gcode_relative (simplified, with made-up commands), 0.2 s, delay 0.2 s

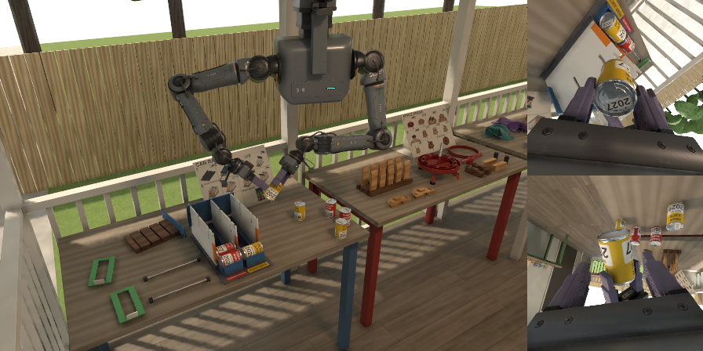R 305 -277 1110, 5 74 -67, -94 -19 -29, 74. L 291 -210 1100, 34 -63 -70, 74 -28 61, 53. Base. Camera 1746 -396 1872, -89 8 -44, 11 99 -4

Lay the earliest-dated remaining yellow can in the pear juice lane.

T2 G91 G1 X-0.6 Y-0.1 Z-0.3 A-0.4 B0.1 C0.0 S42.4
